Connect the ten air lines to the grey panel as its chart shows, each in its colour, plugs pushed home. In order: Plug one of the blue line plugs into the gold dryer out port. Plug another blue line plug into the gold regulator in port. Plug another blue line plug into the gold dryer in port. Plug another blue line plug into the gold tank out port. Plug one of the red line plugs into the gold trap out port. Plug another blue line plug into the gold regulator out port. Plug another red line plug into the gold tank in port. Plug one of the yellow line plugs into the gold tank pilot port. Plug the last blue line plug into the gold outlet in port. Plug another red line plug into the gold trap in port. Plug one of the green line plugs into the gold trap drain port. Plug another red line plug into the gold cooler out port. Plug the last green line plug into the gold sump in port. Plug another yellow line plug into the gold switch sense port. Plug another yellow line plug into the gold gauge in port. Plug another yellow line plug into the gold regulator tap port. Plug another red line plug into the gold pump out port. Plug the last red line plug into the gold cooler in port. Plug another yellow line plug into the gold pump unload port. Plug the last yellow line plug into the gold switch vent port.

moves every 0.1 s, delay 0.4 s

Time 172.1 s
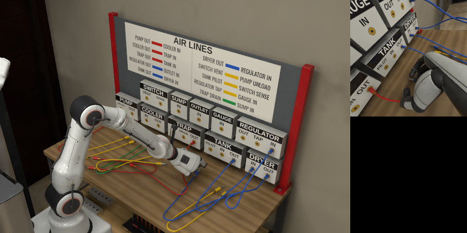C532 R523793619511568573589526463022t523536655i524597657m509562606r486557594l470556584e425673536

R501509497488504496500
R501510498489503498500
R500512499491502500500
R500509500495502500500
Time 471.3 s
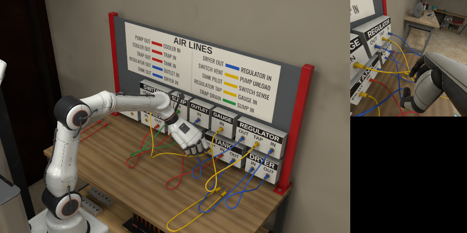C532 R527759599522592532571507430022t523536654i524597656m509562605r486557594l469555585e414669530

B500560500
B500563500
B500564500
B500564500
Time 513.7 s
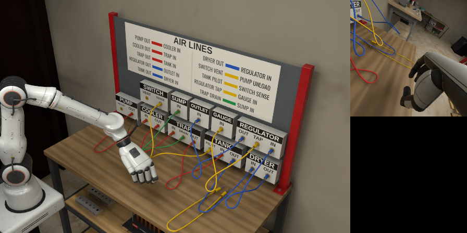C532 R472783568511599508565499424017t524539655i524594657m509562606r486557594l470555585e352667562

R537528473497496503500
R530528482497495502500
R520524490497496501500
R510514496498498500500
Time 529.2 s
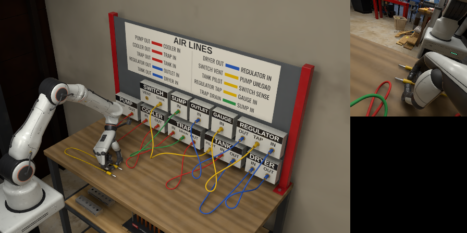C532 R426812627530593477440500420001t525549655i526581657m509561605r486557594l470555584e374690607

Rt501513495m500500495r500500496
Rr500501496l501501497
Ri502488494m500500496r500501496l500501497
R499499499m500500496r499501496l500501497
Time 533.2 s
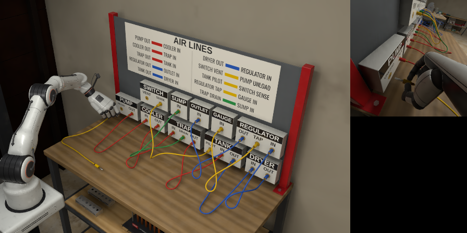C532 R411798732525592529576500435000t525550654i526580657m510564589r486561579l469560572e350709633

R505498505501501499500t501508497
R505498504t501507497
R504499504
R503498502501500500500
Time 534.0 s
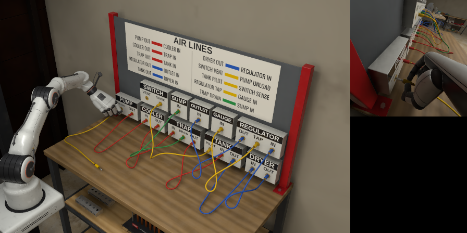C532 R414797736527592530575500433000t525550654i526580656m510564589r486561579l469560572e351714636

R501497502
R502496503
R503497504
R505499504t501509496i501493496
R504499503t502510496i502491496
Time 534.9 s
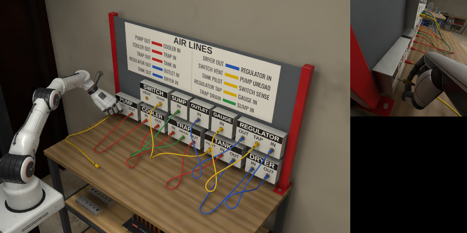C532 R415797738527592530574500433000t525551654i526580656m510564589r486561579l469560572e352717637

hold
Rt504516492i503484491
Rt504518491i503483490
Rt504519491i504482490
R503499502
R504498504
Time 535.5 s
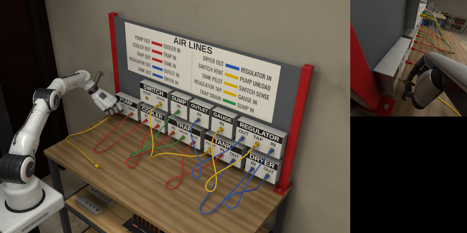C532 R416797738527591531575500433000t524551654i526580656m510564589r486561579l469560572e352717637

R507498507
R509499508t503519490i504481489
R508500507
R507499508
R508500509
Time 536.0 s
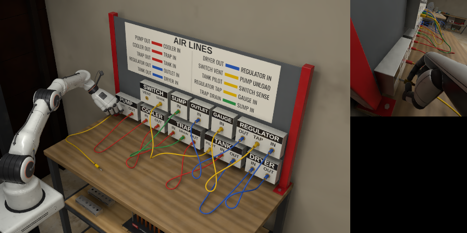C532 R416797739527591530574500433000t523552654i526580656m510564589r486561579l469560572e352718638

R509500509
R506500506
hold
hold
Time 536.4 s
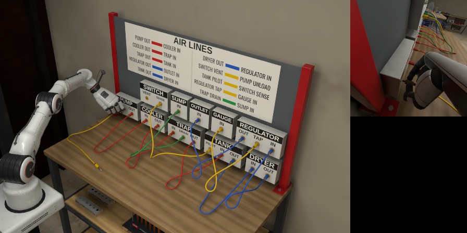C532 R418797741527591530574501433000t521553653i526580657m510564589r486561579l469560572e354723640

R502500501t505514494i503485492
R501499500t502505498i501494498
R500499499t500499500i500501500
hold
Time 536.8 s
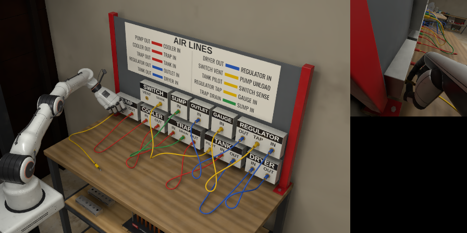C532 R419797743527591530574501433000t521553653i526580657m510564589r486561579l469560572e354728641

R498500497t500498500i500502500
R496500494t500497500i500502500
R496499494t500493501i499507500m500499503r500499502l500499502
Rt502493501i499507500m500499508r500496504
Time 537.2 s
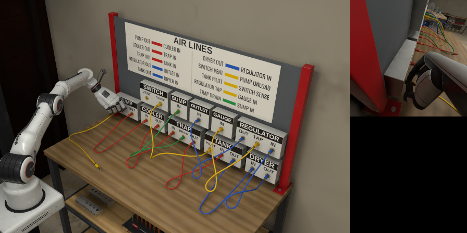C532 R419796743527591531575500433000t520552653i526581657m510564589r486561579l469560572e354726641

Rt503497501m499499508r500497509l501497507
Ri500501500m499500509r500499506l502496506
R499498497t502499500i500501500m499500508r500500504l501498507
R495493491498499500500t501493500i499506499m500499507r500500503l501499505
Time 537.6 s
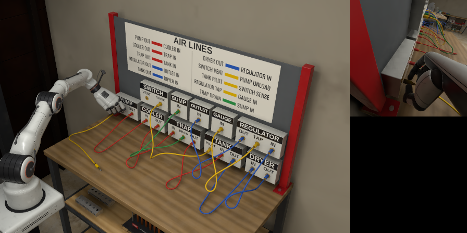C532 R418797741527591531575500433005t520548654i525585657m510564589r486560580l469559573e354723640

R491486484496497500500t500491500i499507499l500501504
R490484480492489497500m500500502r500500503l500500503
R491487479489481494500t500497500r500500503
R492491478488478494500m500500501r500500503
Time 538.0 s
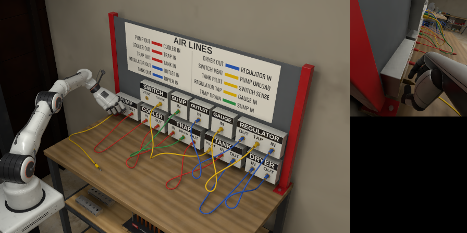C532 R418796741527592530575500434011t524544654i525590657m509562602r486557588l470555581e353722639

R494492478488477494500
R495494479489477494500
R495495478489476495500
R495495477490476495500
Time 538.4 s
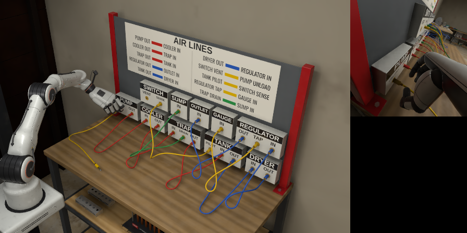C532 R414791732527593524587488451022t524536654i524597656m509562605r486557592l469555585e350707632

R496496476490476496500
R496497475490476497500
R497497475491476497500
R498497474492475497500
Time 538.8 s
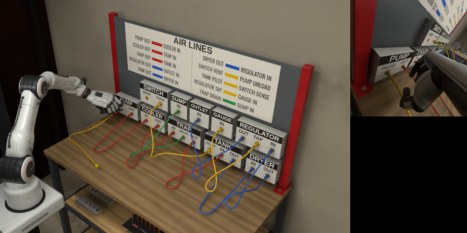C532 R412789723527595518596475489022t524536654i524597656m509562605r486557593l469555585e347692620

R497498473492475498500
R498499471492475499500
R498499470492474499500
R498499469492475499500
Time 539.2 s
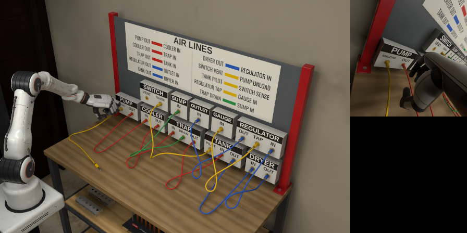C532 R410788714527595514592471524022t524536654i524597656m509562605r486557593l469555585e347680606

R498500469492475499500
R499500468492474499500
R499501469493476500500
R499500475495481500500
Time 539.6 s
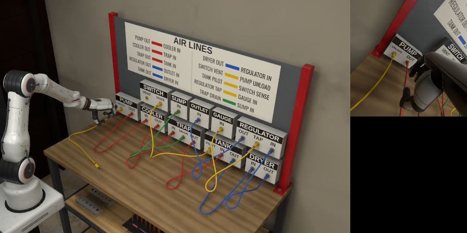C532 R409788702525596512574473561022t524536654i524597656m509562605r486557593l469555585e347673590

R500500482496486500500
R501502485496488500500
R501503485495488500500
R500503479494484500500
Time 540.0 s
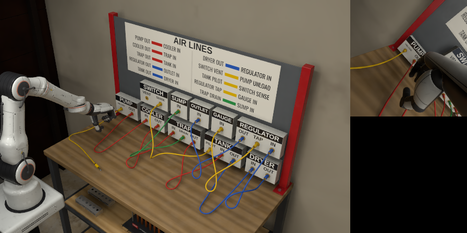C532 R407788687523597509541482589022t524536654i524597656m509562605r486557593l469555585e347668577

R499503472492479500500
R499503470491476500500
R499503471490474500500
R500504473490474501500
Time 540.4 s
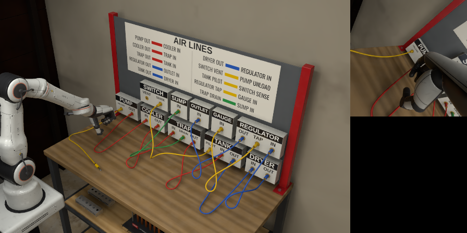C532 R407789680522597508521488597022t524536654i524597656m509562605r486557593l469555585e346668572

R500504474489475501500
R500503476489476501500
R500502477489476501500
R500503478489475501500
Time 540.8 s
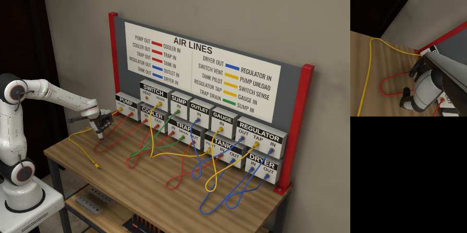C532 R406790667521598503483500599022t524536654i524597656m509562605r486557593l469555585e347667569

R500503480489475502500
R500504481488476502500
R500504482488475502500
R499503484488476502500
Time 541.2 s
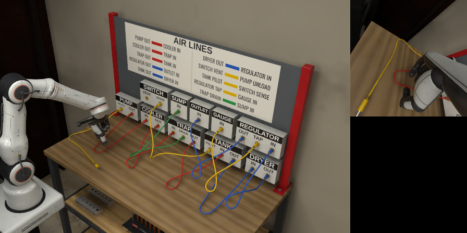C532 R405792656521598497448514584022t524536654i524597656m509562605r486557593l469555585e351668571

R499503485487476503500
R499504486487476503500
R500505487487476503500
R499504488487476503500
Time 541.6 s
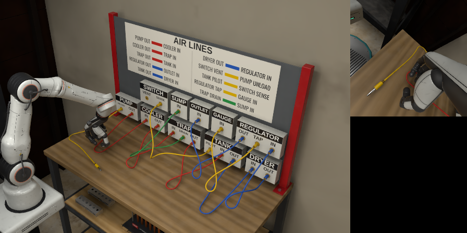C532 R405793648522597489420524556022t524536654i524597656m509562605r486557593l469555585e356670577

R499505489487476504500
R499505491486477504500
R499506491486477504500
R498506492485477504500
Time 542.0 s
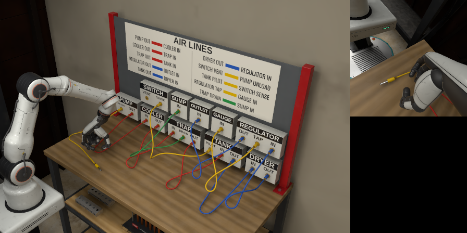C532 R405795641523595481407527523022t524536654i524597656m509562605r486557593l469555585e362674585

R498506493485478504500
R498507494485478504500
R498508495485479504500
R498509497487483504500
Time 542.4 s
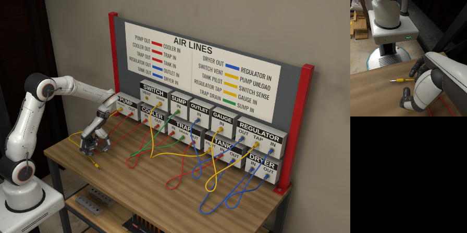C532 R405797635527592470405520478022t524536654i524597656m509562605r486557593l469555585e365679594

R499510497490488503500
R499506498494494501500
hold
R500499499500500500500
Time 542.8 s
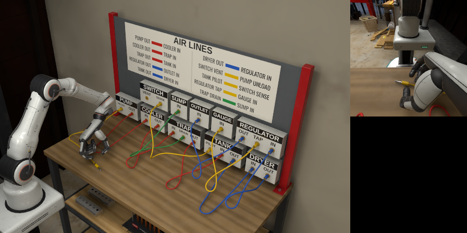C532 R404800632532586460416506446022t524536654i524597656m509562605r486557593l469555585e366685605

hold
R500500499t500502500i500499500
R497504495500501500500t500506500i500496500
R495508489500502500500
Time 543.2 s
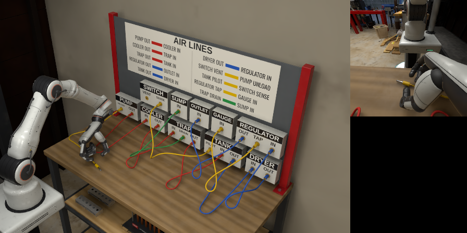C532 R404802632534583456421500439022t524536654i524597656m509562605r486557593l469555585e366689611

R496511488500502500500i500496500
R497512492501502500500i500496500
R498512496
R499511497t500498500i500499500
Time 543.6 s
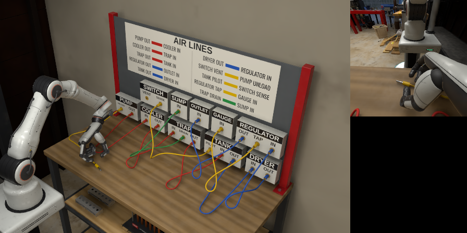C532 R404803630533583456420500440017t524540654i524595656m509562605r486557593l469555585e367689611

R500511498t501504498i501494498m500500498r500500498l501500498
R500510499t500501500i500499500m500501500r500500501l501500500
R500506499t501504499i501495499m500500499r500500499l501500499
Rt500499501i500502501m500500502r500500501l500500501
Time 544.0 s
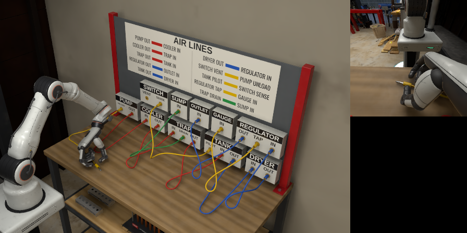C532 R403809628532584456419500441013t524542654i524591656m509561605r486557593l469555585e367690611

Rm500500501
Rt499498502i499504502
Rt499500501i499500501
Rt500504501i500496501
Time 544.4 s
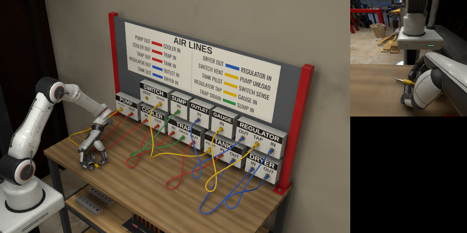C532 R403812628532584456419500441010t525544653i525589656m509562604r486557593l470555584e368692612

hold
Rt499504500i500496500
R500501499t499503500i500495500
hold
Rt499503500i500496500
Rt499503500i501495500
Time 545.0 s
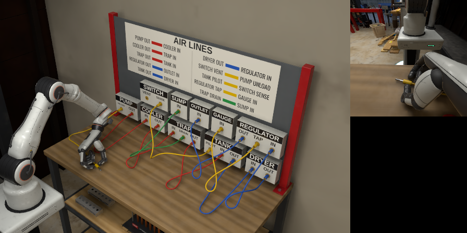C532 R403812627532584456419500441006t525547655i525586656m509562605r486557593l470555585e368691612

Rt500502498i501497498m500500499l500500499
Rt500507496i501492496m500500496r500501496l501501496
Rt501513494i502488493m500500495r500500496
Rt501513494m500500495r500500496l501501496
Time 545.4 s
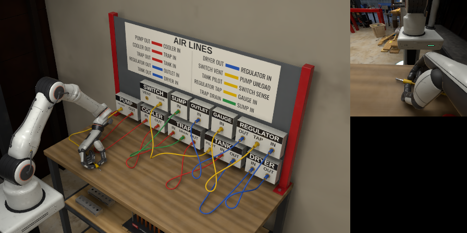C532 R403812628532584456419500441002t525549655i526583656m509561605r486557593l470555585e368691612

Rt501514494i502488494m500500495r500500496l501501497
Rm500500496r500500496l501501497
Rt501513495m500500496r499501496l500501497
Rm500500496r499501496l500500497
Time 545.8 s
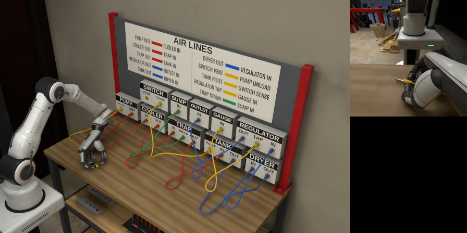C532 R403812628532584456419500441000t525550653i526580655m509562603r486558591l470556582e368691612

R500493499501500500500m500500496r500501496l500501497
R501485500503501499500m500500496r500501496l500501497
R503477502508506496500t501510496i502490496m500501496r500501497l500501497
R504474504513513494500t500505498i501494498r499501497l500501497
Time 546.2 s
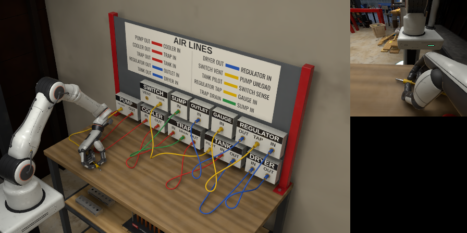C532 R403812628532584456419500441000t525551653i526580655m509562596r486558586l470558577e368691612

R506475505516518494500m500502498r499502498
R507480506516521494500t500506497i501493496
R508483507516522494500t501508496i502491495r500502500
R508485508516522495500t501510496i502490495
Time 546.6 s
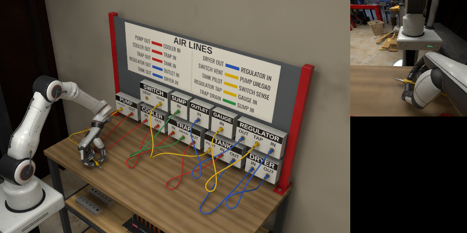C532 R403808628533585458418503443000t525551654i526580656m509562591r486559581l469559574e367687608

R508486509516523495500t501511495i502489494
R508488509515523495500t501513494i502488493
R508488509515523496500t502513494i503487493
R508489509514523496500t502514494i503486493
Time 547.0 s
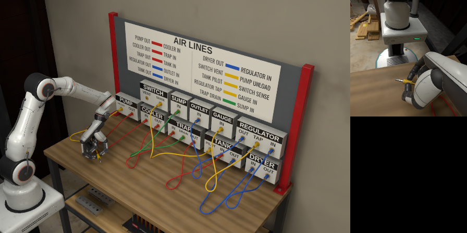C532 R406798632531590471406524475000t525551654i526580656m509564589r486560579l469559572e364678594

R508489509514524496500
R507490509514524497500
R508490510514524497500
R508491510513524498500
